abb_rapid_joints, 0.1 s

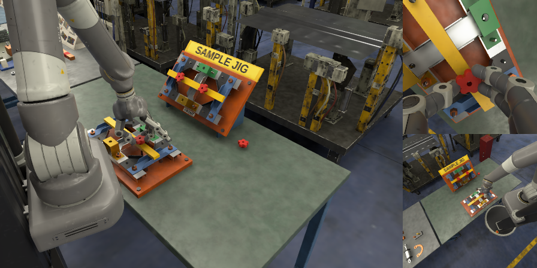R joints -85 19 -31 137 -2 28 59, 300 288 116, 14 -3 -99, 95 -27 14, 27, tips 0 -27 175, 30 11 178, 0 23 178, -30 99 175. Torso joints 838. Base. Camera 105 -615 812, 35 72 -60, 90 -43 1
MoveAbsJ [-84.7,19.0,-31.1,136.9,-1.7,27.7,59.0], vmax, fine, tool0;
g_MoveTo 26.7;
Set_thumb [0.0,-27.3,174.9];
Set_index [30.3,10.7,178.1];
Set_middle [0.0,22.7,177.6];
Set_ring [-30.3,98.7,175.0];
Set_torso [838.3];
Set_base [0.0,0.0,0.0];

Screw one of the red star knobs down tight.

MoveAbsJ [-91.5,22.4,-37.7,134.0,2.5,34.2,80.0], vmax, fine, tool0;
g_MoveTo 11.7;
Set_thumb [0.0,-6.1,166.7];
Set_index [30.3,-7.4,169.9];
Set_middle [0.0,6.1,171.9];
Set_ring [-30.3,97.5,175.1];
